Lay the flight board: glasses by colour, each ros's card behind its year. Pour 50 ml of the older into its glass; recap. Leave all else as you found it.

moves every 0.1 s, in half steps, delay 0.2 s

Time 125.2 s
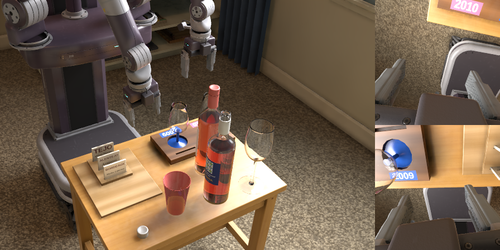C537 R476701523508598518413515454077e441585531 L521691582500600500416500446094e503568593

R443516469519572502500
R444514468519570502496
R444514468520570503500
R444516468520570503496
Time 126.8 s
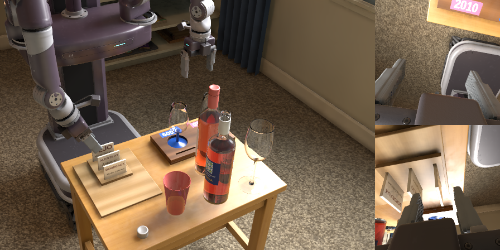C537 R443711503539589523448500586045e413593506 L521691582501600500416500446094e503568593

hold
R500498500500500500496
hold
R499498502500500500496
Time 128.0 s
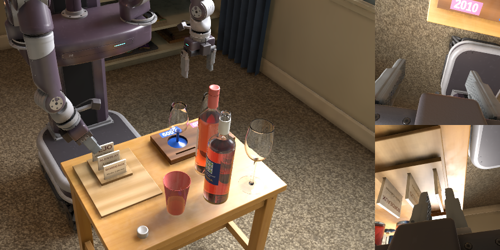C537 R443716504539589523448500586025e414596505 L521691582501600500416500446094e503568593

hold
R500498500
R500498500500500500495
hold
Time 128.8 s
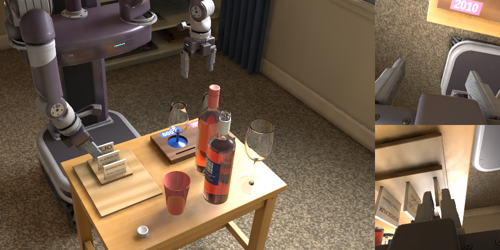C537 R444719504539589524448500586015e415600503 L521691582501600500416500446094e503568593

R500498500500500500497
hold
R499500502500500500497
hold
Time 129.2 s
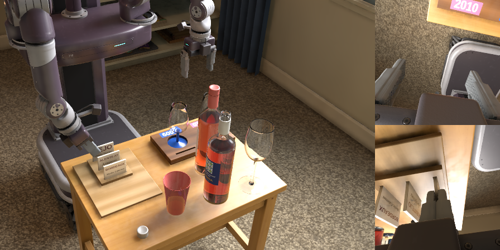C537 R444719504539589524448500585004e415600503 L521691582501600500416500446094e503568593

hold
R500500500500500500504
hold
hold
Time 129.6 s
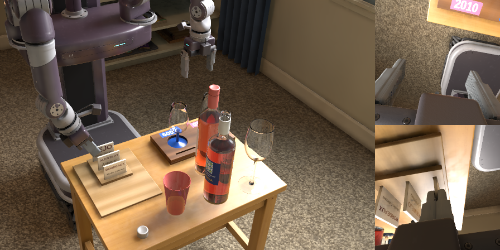C537 R444719504539589523448500586004e415600503 L521691582501600500416500446094e503568593

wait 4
R499478502
R506454502
R534442509
R563440514
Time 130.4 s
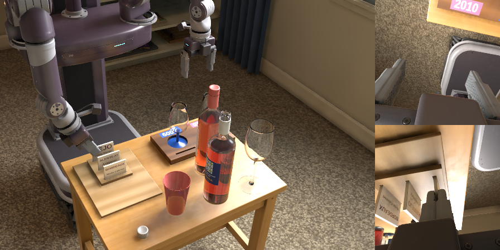C537 R444716504539589523448500586004e414596505 L521691582501600500416500446094e503568593

R579440517
R588440512
R594456501
R598480489
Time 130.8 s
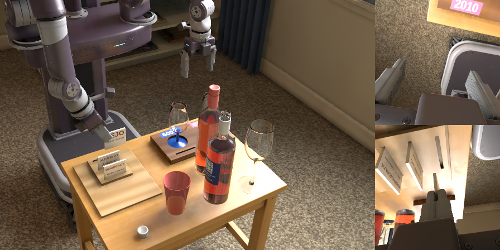C537 R455705506539589523448500586004e421588512 L521691582501600500416500446094e503568593

R603504490
R602522497
R602532507
R600536516
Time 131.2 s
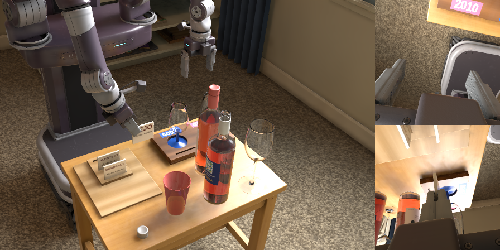C537 R477700505538589524448500585004e432588516 L521691582501600500416500446094e503568593

R592536520
R583534521
R563526517
R542518511
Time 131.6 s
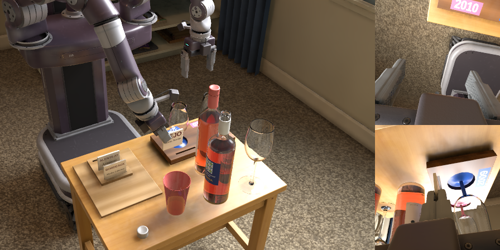C537 R499708508538589524448500585004e445600519 L521691582501600500416500446094e503568593

R520508503
R504502501
hold
hold
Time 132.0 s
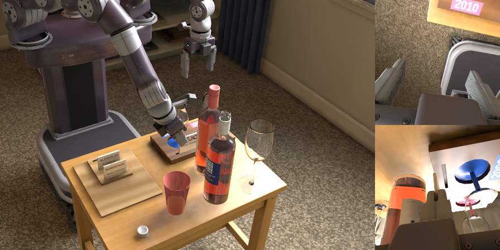C537 R510712511539589523448500586004e451607521 L521691582500600500416500446094e503568593

R492502507505500494500
R488504511510500488500
R488508511510500485500
R490510510508500486500
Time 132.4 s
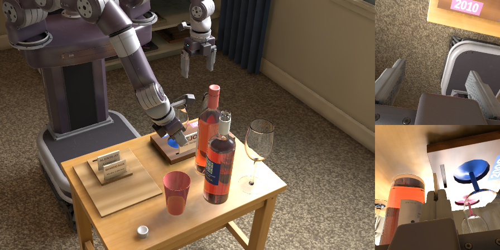C537 R509713512542587525448500586004e450607521 L521691582500600500416500446094e503568593

R492512507505500491500
R495510503
R495506503
R496502505
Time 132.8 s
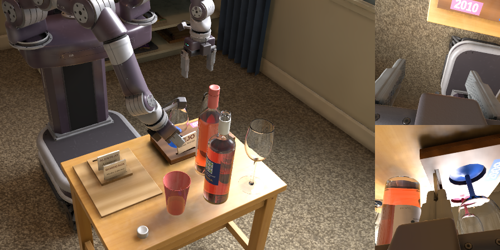C537 R507716513549582529448500586004e448610519 L521691582500600500416500446094e503568593

R495502506
R494502508
R494502508
R492502507
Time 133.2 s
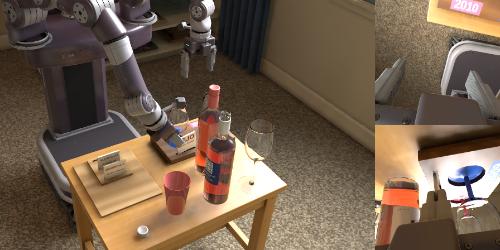C537 R507716514549582529448501586004e448610519 L521691582500600500416500446094e503568593

R492500504
R492502501
R493502497
R494500495499500504500
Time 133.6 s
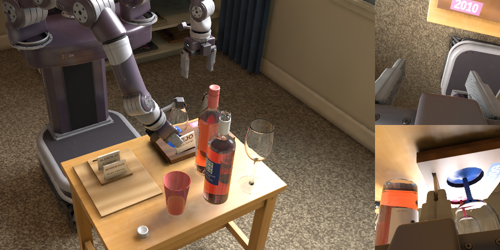C537 R506716514549582529449501586004e448610519 L521691582500600500416500446094e503568593

R497500498495500509500
R500502497492500514500
R501502498490500515500
R503502500492500514500
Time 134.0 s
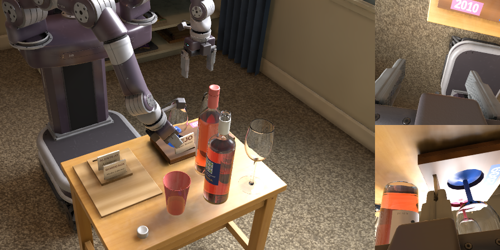C537 R506717514544586527448500586004e449610520 L521691582500600500416500446094e503568594

R506504502
R506506502497500500500
R504502501
hold
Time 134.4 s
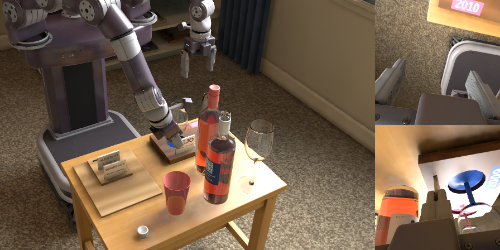C537 R507718514538589524449499586004e451610522 L521691582500600500416500446094e503568593

R503498500
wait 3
R503500500500500497512
hold
hold
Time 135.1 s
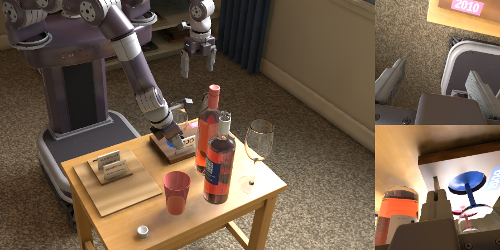C537 R507719514538589524449499586015e452610522 L521691582500600500416500446094e503568593

hold
R497494500
R491476492
R484454482500500500513
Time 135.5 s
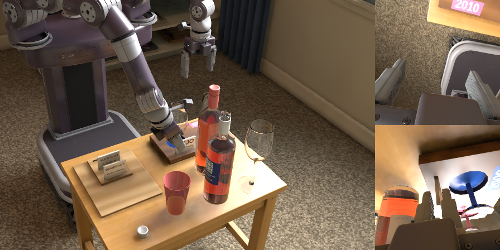C537 R507719514539589523449500586016e452610522 L521691582500600500416500446094e503568593

R480434471496494502500
R478426460490486502519
R475454452479472504500
R470486445469458506500
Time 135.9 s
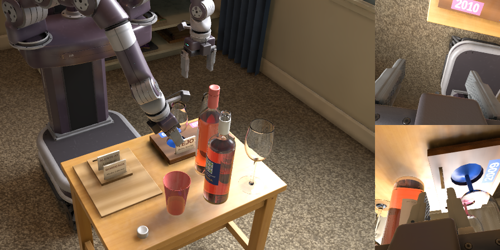C537 R504706508537590522445503583048e447600520 L521691582500600500416500446094e503568593

R461506433463448508500
R454514420457440509500
R448522412454438509500
R445526402453438508500
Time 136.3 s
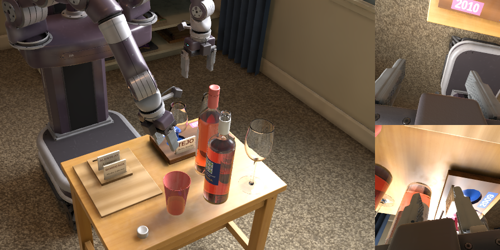C537 R497705496528595511421516559048e445598518 L521691582500600500416500446094e503568593

R449528398453438508500
R454528397453438511500
R466526396453438511500
R477524394454440509500
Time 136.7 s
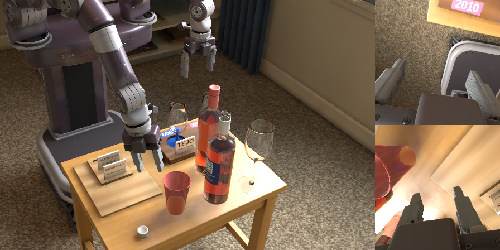C537 R486711474522597490403523509048e442601513 L521691582500600500416500446094e503568593

R486522399458444507500
R492518411462450506500
R498514426468460505500
R499510440475468506500
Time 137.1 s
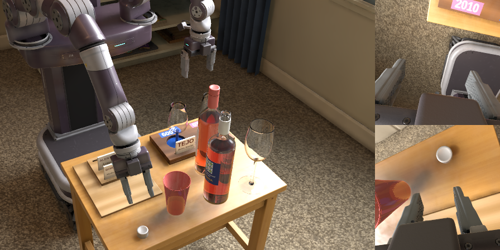C537 R482717452525592470409512461048e438610506 L521691582501600500416500446094e503568594

R500506459482478503500
R500504472487486500500
R500502484493492499500
hold
